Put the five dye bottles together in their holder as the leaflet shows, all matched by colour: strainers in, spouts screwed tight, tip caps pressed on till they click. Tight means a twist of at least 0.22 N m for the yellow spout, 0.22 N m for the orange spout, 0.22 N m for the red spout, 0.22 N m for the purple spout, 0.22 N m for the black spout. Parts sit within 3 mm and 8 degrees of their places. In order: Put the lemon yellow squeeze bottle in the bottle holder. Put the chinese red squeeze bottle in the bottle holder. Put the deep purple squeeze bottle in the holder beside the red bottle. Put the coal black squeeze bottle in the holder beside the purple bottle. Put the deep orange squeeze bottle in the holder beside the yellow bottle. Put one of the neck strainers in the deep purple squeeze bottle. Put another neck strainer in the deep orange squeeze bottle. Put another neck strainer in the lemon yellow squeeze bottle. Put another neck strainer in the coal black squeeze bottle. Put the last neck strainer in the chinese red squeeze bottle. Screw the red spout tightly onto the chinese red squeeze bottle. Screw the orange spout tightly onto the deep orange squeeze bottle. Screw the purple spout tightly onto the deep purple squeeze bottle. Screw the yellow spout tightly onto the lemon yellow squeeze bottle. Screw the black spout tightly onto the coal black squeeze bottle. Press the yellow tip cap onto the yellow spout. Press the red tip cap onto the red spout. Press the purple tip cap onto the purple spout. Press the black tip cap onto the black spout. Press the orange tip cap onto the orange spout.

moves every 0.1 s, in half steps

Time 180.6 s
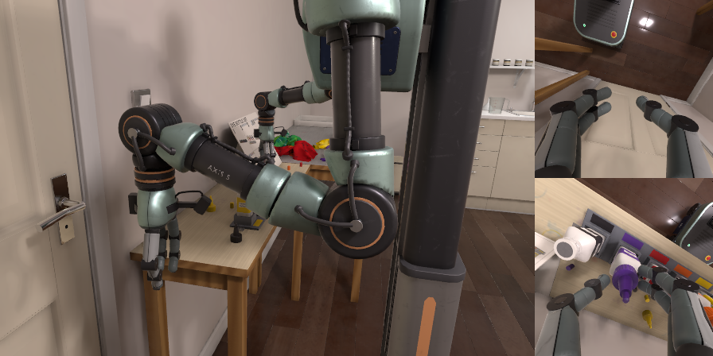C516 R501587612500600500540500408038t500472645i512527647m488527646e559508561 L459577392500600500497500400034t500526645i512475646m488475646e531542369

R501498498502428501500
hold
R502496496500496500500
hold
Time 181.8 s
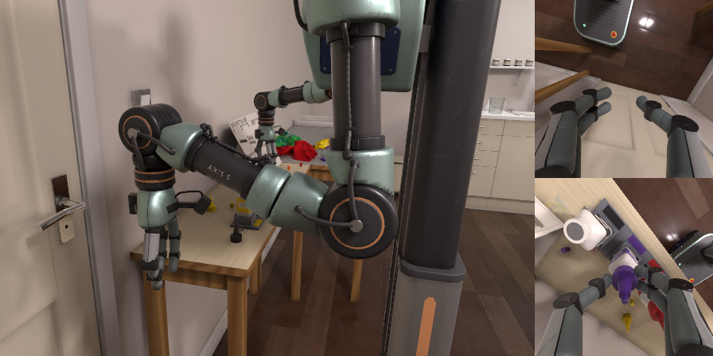C516 R501587612500600500555500417029t500476646i512522647m488523647e559508561 L458577392500600500497500400034t500526645i512475646m488475646e531542369

R503498499500588500500t500523490i500482493m500483493
R503498499500610500500t500531484i500476490m500476490
R503498497500610500500
R503496497500612500500t500530485i500476490m500476490
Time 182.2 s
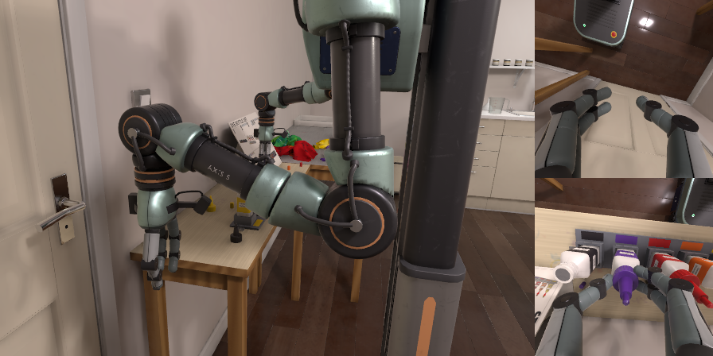C516 R501588612500600500480500402025t500479645i512521646m488522646e559508561 L458577392500600500497500400034t500526645i512475646m488475646e531542369

R503496497502610501500t500529486m500475490
R503496497502612501500
R503496497500612500500
R503498497500612500500
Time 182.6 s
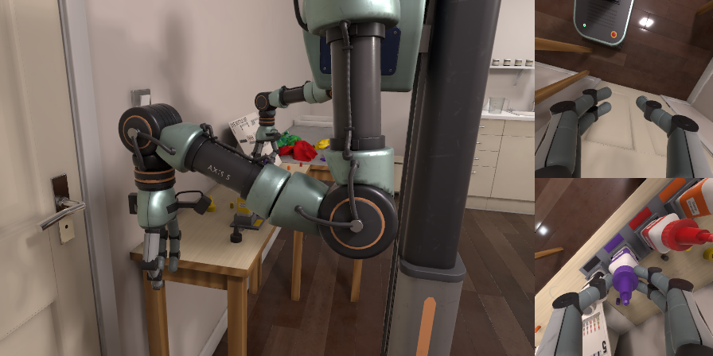C516 R501587612500600500414500449025t500479645i512521646m488521646e559507561 L459577392500600500497500400034t500526645i512475646m488475646e531542369

R502498496500612500500
R502498496500610500500
R502498496500612500500
R502498496500608500500
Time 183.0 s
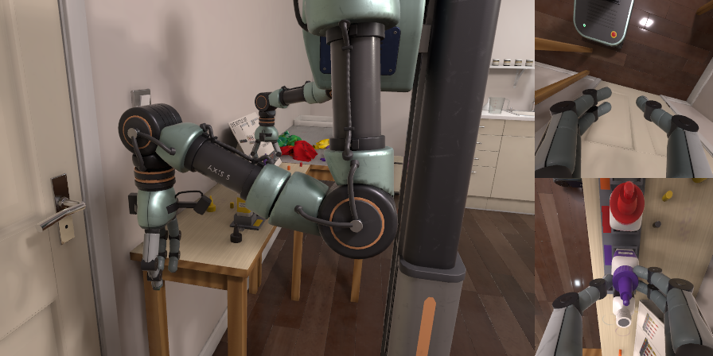C516 R501588612500600500404500528025t500479645i512521646m488521646e559507561 L458577392500600500497500400034t500526645i512475646m488475646e531542369

R502498494500612500500
R502498496500612500500
R502496496500612500500
R500496496500612500500
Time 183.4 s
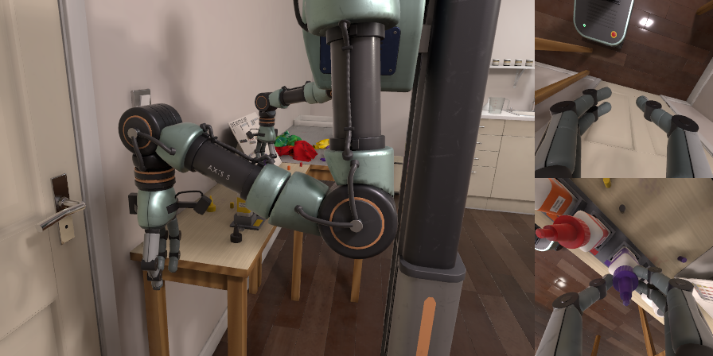C516 R501588611500600500456500590025t500479645i512521646m488521646e560507561 L459577392500600500497500400034t500526645i512475646m488475646e531542369

R499496497500610500500
R499496497500610500500
R499498497500614500500
R501498498500612500500
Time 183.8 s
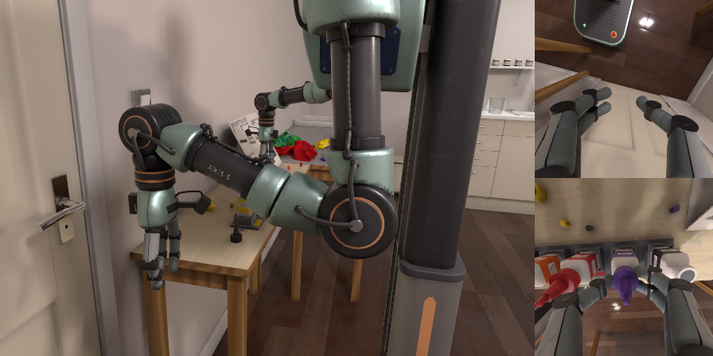C516 R501588611500600500535500594025t500479645i512521646m488521646e559508561 L459577392500600500497500400034t500526645i512475646m488475646e531542369

R501498498500610500500
R501498498500612500500
R501496498500610500500
R501496498500610500500
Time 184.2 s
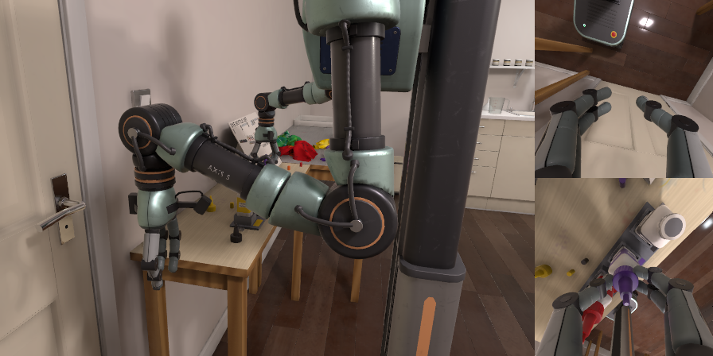C516 R501588611500600500589500546025t500479645i512521646m488521646e559508561 L459577392500600500497500400034t500526645i512475646m488475646e531542369

R500496500500610500500
R500498500500610500500
R503498499502606501500
R503496499502564501500
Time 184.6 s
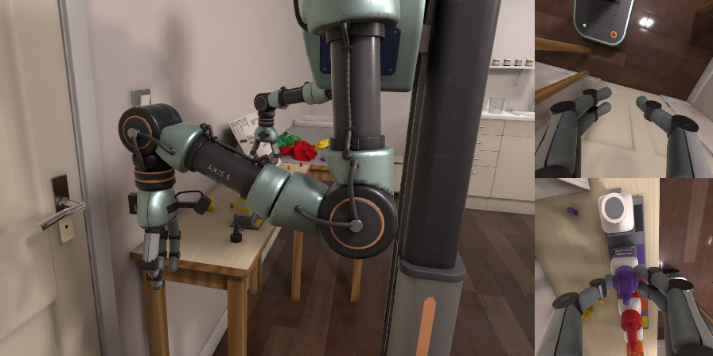C516 R501588612500600500595500468025t500479645i512521646m488521646e559508561 L458577392500600500497500400034t500526645i512475646m488475646e531542369

R501496498500522500500
hold
hold
R501496498500496500500t500522491i500481493m500481493
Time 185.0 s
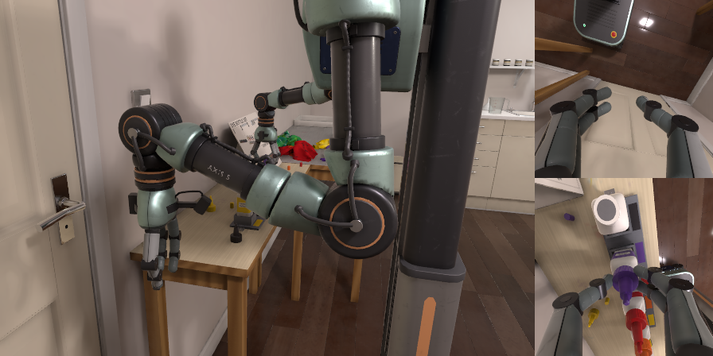C516 R501588612500600500591500459025t500479645i512521646m488521646e558508561 L459577392500600500497500400034t500526645i512475646m488475646e531542369

R501496498500494500500t500508497i500493498m500493498
R502496496502494501500t500499500i500501500m500501500
R502496496502486501500t500498500i500502500m500502500
R502496496500450500500t500498500i500503500m500503500
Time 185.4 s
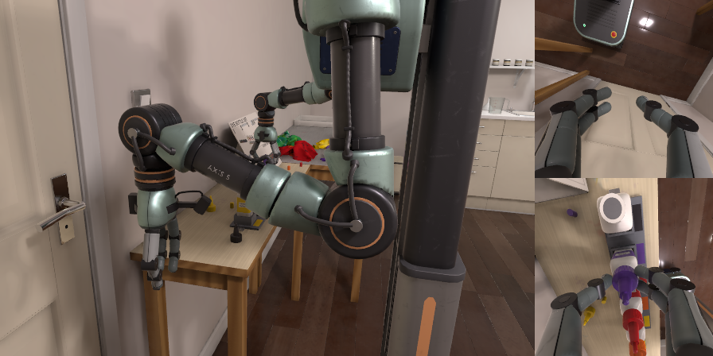C516 R501588612500600500595500469030t500476645i512523647m488524647e559508561 L459577392500600500497500400034t500526645i512475646m488475646e531542369

R502498496500414500500t500497500i500504500m500504500
R502498496500396500500t500497500
R502496496500390500500i500503500
R502496496500390500500t500498500
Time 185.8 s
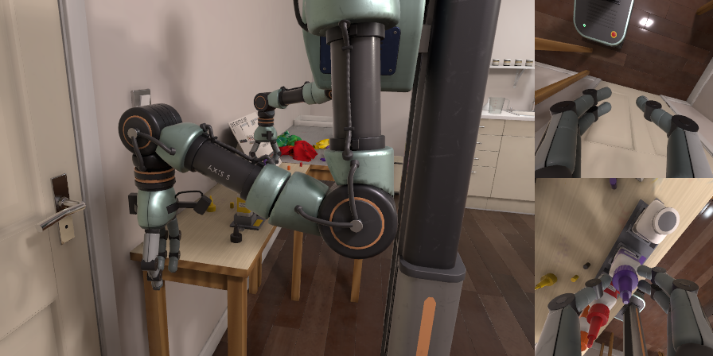C516 R501588611500600500594500535036t500473645i512526647m488527647e559508561 L458577392500600500497500400034t500526645i512475646m488475646e531542369

R503498497500392500500
R503498497500392500500t500499500
R503498497500392500500
R503496497500390500500
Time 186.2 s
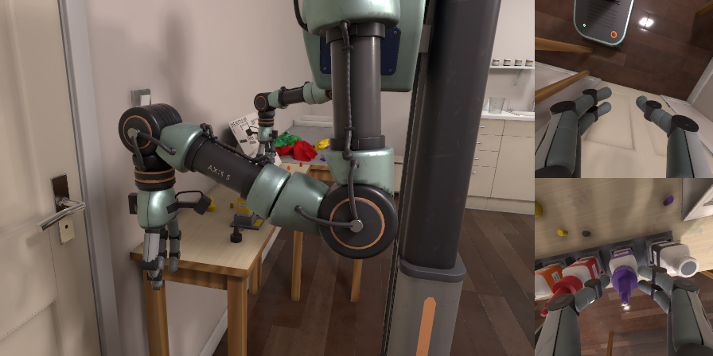C516 R501588611500600500530500596038t500472645i512527647m488527647e559508561 L459577392500600500497500400034t500526645i512475646m488475646e531542369

R503496497500388500500
R503498497500390500500
R503498497500394500500
R503498497500390500500
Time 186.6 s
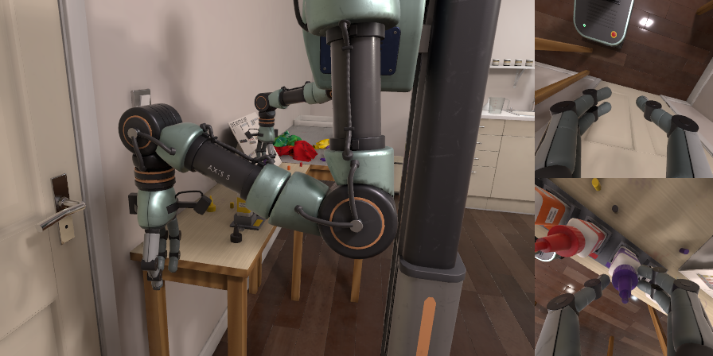C516 R501588611500600500450500587038t500472645i512527647m488527647e560508561 L459577392500600500497500400034t500526645i512475646m488475646e531542369

R503496499500392500500
R503496499500390500500
R501496498500390500500
R501498498500392500500
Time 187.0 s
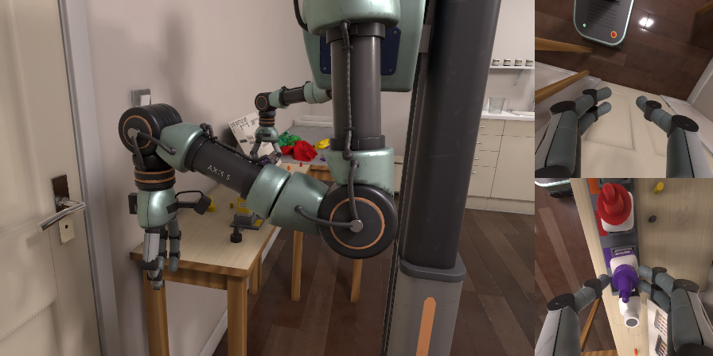C516 R501588611500600500403500523038t500472645i512527647m488527647e560507561 L459577392500600500497500400034t500526645i512475646m488475646e531542369

R501498498500392500500
R503498499500392500500
R503496499500392500500
R500496500500388500500
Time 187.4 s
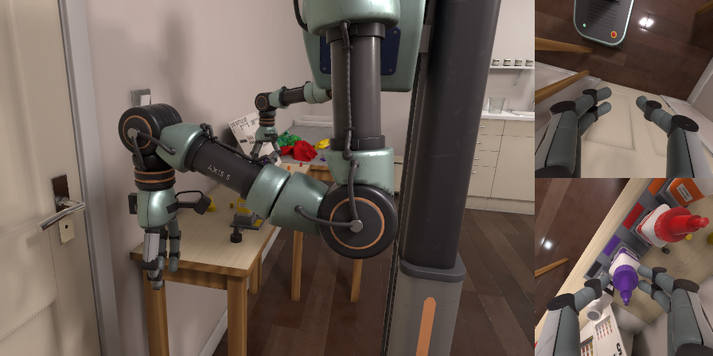C516 R502588612500600500416500445038t500472645i512527647m488527647e560508561 L459577392500600500497500400034t500526645i512475646m488475646e531542369

R500498500500390500500
R501498498500392500500
R499496497500400500500
R501496498502436501500
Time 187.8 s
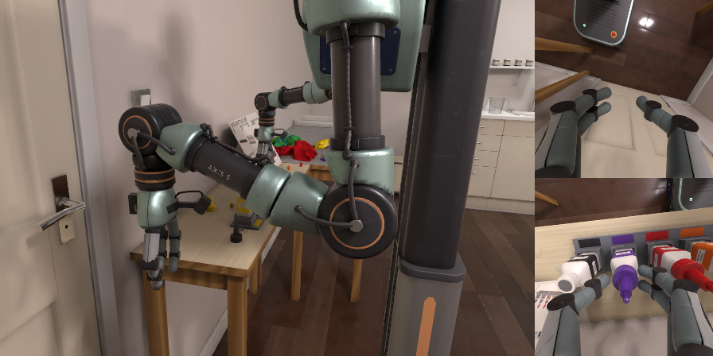C516 R501588612500600500476500403038t500472645i512527647m488527647e559508561 L459577392500600500497500400034t500526645i512475646m488475646e531542369

R501498498502476501500
hold
hold
R502496496500504500500t500504500i500496500m500496500
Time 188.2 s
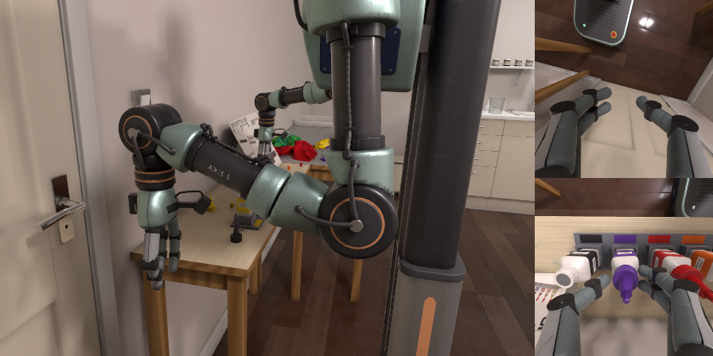C516 R501588612500600500481500402038t500472645i512527647m488527647e559508561 L459577392500600500497500400034t500526645i512475646m488475646e531542369

R502496496500506500500i500495500m500495500
R503496497500508500500t500504500i500495500m500495500
R503498497500508500500t500504500i500495500m500495500
R503498497500508500500t500504500i500495500m500495500
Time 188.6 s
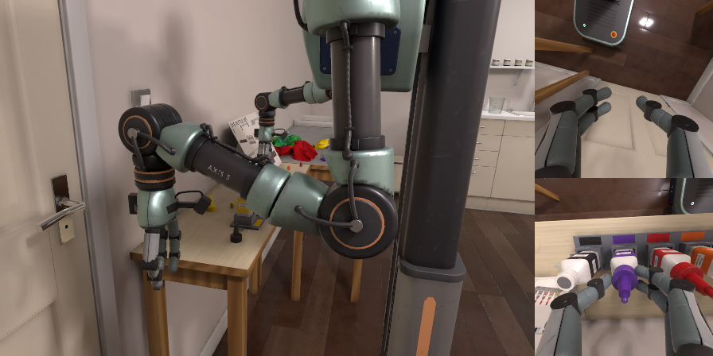C516 R501588612500600500475500403029t500476645i512522647m488522647e559508561 L459577392500600500497500400034t500526645i512475646m488475646e531542369

R502498496500516500500t500501500i500499500m500499500
R502498496500546500500t500511496i500491497m500491497
R501498498500580500500t500523490i500483493m500483493
R503498497500598500500t500530485i500477490m500476490
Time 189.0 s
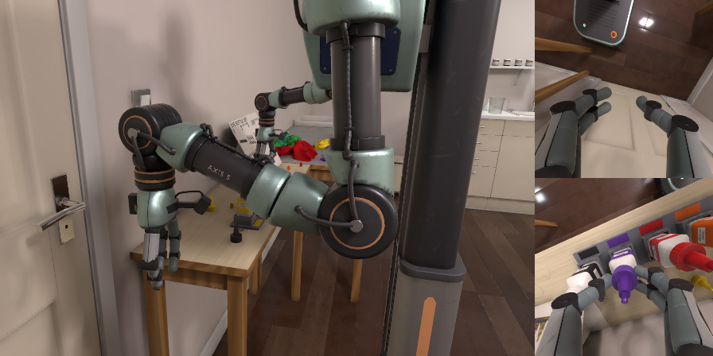C516 R501588612500600500437500422026t500478645i512521646m488521646e559508561 L459577392500600500497500400034t500526645i512475646m488475646e531542369

R503498497500602500500t500529486
R503496497500598500500i500477491
R502496496500600500500
R502496496502598501500
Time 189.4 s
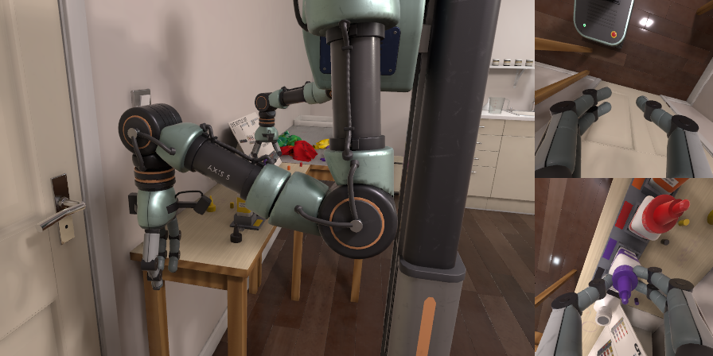C516 R501588611500600500401500484025t500478644i512520646m488520646e559508561 L458577392500600500497500400034t500526645i512475646m488475646e531542369

R502498496502602501500
R502498496500602500500
R502496496500600500500
R502496496500602500500
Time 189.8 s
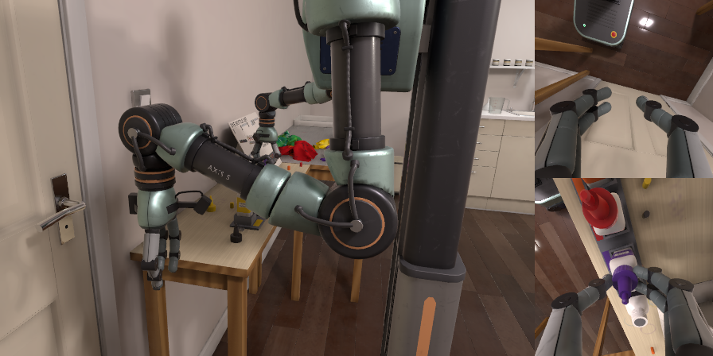C516 R501588611500600500417500556025t500478644i512520646m488521646e560508561 L459577392500600500497500400034t500526645i512475646m488475646e531542369

R502498496500596500500
R502498496500576500500
R502496496500554500500
R502496496500544500500
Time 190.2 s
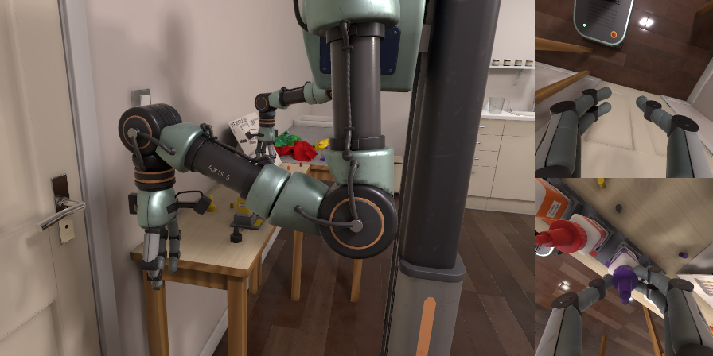C516 R501588611500600500456500590025t500478644i512520646m488520646e560508561 L458577392500600500497500400034t500526645i512475646m488475646e531542369

R502496496500540500500
R502496496500540500500
R501496498500540500500
R501496498500540500500
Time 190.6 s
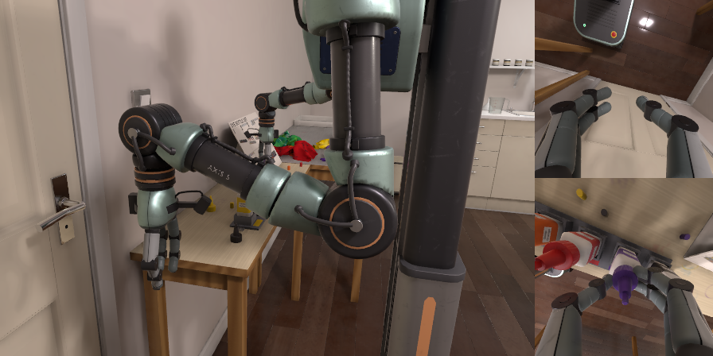C516 R501588611500600500485500599025t500478644i512520646m488520646e560508561 L459577392500600500497500400034t500526645i512475646m488475646e531542369

R500498496500542500500
R502498496500542500500
R501496498500542500500
R501496498500542500500
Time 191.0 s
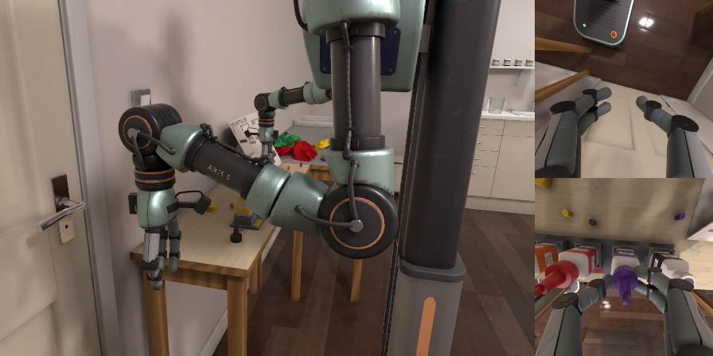C516 R501588611500600500516500599025t500478644i512520646m488520646e559508561 L459577392500600500497500400034t500526645i512475646m488475646e531542369

R502496496500540500500
R502496496500540500500
R501498498502542501500
R501498498502542501500
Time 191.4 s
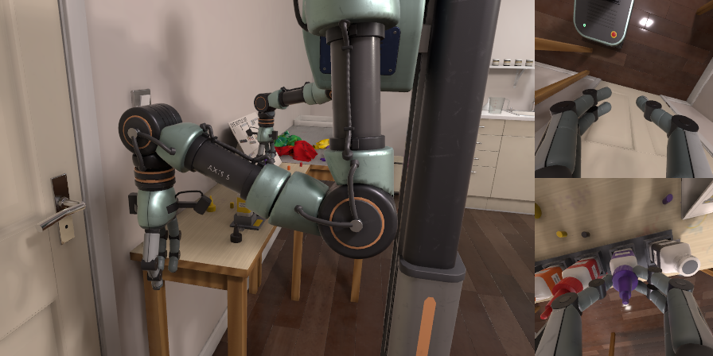C516 R501588611500600501545499589025t500478644i512520646m488521646e559508561 L459577392500600500497500400034t500526645i512475646m488475646e531542369

R502496496500540500500
R501496498500528500500
R501498498500496500500
hold
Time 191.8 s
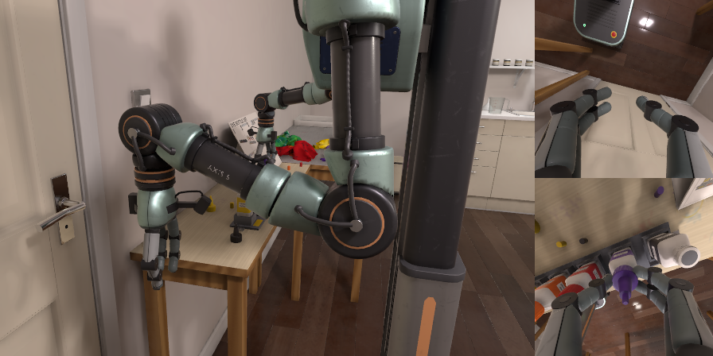C516 R501588611500600500553500585025t500478644i512520646m488521646e559508561 L459577392500600500497500400034t500526645i512475646m488475646e531542369

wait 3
Rt500524490i500480493m500480493
R502498496t500510497i500492498m500491498
Rt500499500i500501500m500501500
Rt500498500i500502500m500502500
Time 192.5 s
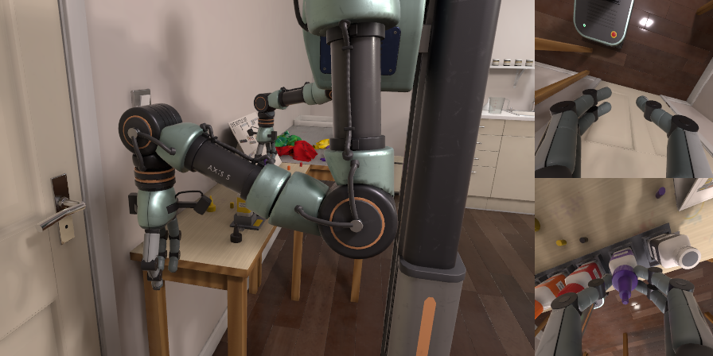C516 R501588611500600500553499585028t500477645i512522646m488522647e559508561 L459577392500600500497500400034t500526645i512475646m488475646e531542369

Rt500497500i500503500m500503500
R503496499t500497500i500503500m500503500
R503484499t500493500i500508500m500508500
R503466499m500507500
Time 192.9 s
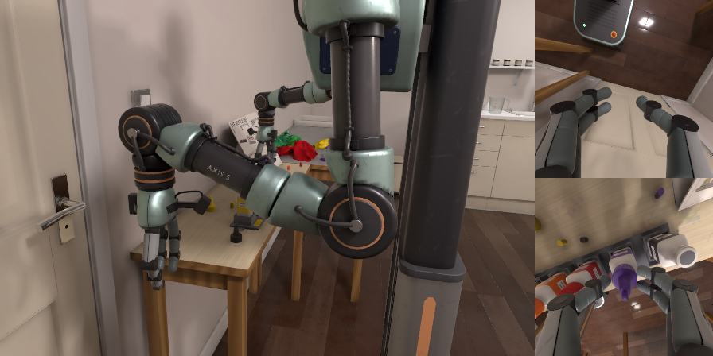C516 R501587611500600500553500585035t500473645i512525646m488525647e560508561 L458577392500600500497500400034t500526645i512475646m488475646e531542369

R502446496t500496501i500505500m500505500
R500432496500498500500t500498501
R488428493500486500500
R471434487500470500500
